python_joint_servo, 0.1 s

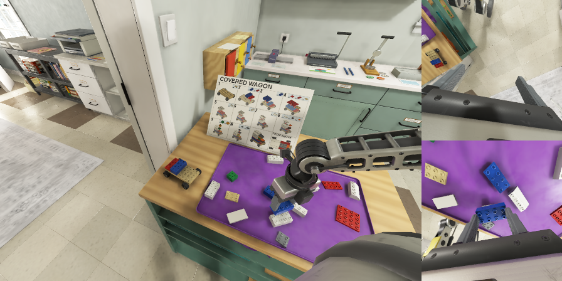R joints 71 90 -106 134 -116 65 55, 249 -335 85, 0 0 -100, -9 -100 0, 56. L joints 132 63 -102 109 -63 108 -132, 359 291 422, 0 0 -100, 0 100 0, 110. Torso joints 460. Base. Head -24 42. Camera 116 -34 560, 68 -30 -67, -41 -91 0
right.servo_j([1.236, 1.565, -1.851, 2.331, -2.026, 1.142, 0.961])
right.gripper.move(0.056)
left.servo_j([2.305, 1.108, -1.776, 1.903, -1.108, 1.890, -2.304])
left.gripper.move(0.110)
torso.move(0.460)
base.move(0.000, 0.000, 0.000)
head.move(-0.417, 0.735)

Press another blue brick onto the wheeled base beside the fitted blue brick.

right.servo_j([1.261, 1.351, -1.797, 2.249, -1.975, 1.213, 0.977])
right.gripper.move(0.046)
